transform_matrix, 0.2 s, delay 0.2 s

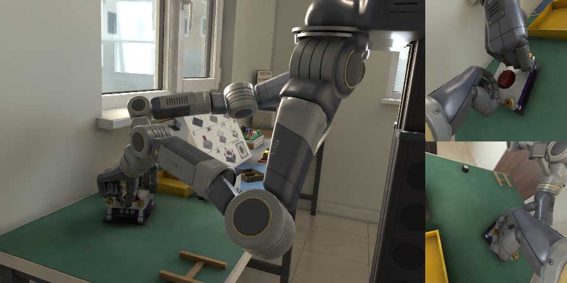R 512 105 43, 0 0 -100, -65 76 0, 2, tips 17 35 106, 20 59 108, 7 44 71, -10 40 63, -21 39 57. L 522 215 38, 11 -3 -99, -94 33 -11, 0, tips 18 -41 103, 21 -50 106, 7 -45 63, -10 -43 56, -22 -42 51. Base. Camera 6 882 386, 38 -90 -21, -92 -40 5
right matrix: -0.759 -0.651 -0.001 0.512 -0.651 0.759 -0.001 0.105 0.002 0.000 -1.000 0.043; gripper: 0.002; thumb: 0.017 0.035 0.106; index: 0.020 0.059 0.108; middle: 0.007 0.044 0.071; ring: -0.010 0.040 0.063; little: -0.021 0.039 0.057
left matrix: -0.328 -0.939 0.106 0.522 -0.945 0.326 -0.031 0.215 -0.005 -0.110 -0.994 0.038; gripper: 0.000; thumb: 0.018 -0.041 0.103; index: 0.021 -0.050 0.106; middle: 0.007 -0.045 0.063; ring: -0.010 -0.043 0.056; little: -0.022 -0.042 0.051
base: 0.000 0.000 0.000

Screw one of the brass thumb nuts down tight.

right matrix: -0.759 -0.651 -0.002 0.513 -0.651 0.759 -0.002 0.105 0.003 0.000 -1.000 0.043; gripper: 0.007; thumb: 0.020 0.031 0.106; index: 0.018 0.064 0.108; middle: 0.006 0.044 0.071
left matrix: -0.331 -0.939 0.091 0.521 -0.944 0.330 -0.026 0.215 -0.006 -0.094 -0.996 0.025; thumb: 0.018 -0.045 0.103; index: 0.021 -0.045 0.104
